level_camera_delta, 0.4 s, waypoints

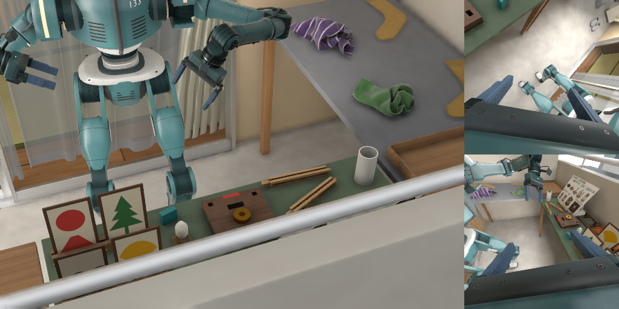R -496 1017 1471, 90 44 6, 19 -26 -95, 110. L -122 1121 1544, -49 87 -6, -76 -39 52, 110. Base. Camera 1378, 0 66 75, 100 0 0

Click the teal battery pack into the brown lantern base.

R502500499500500500500 L501501499500500501500 B559530514
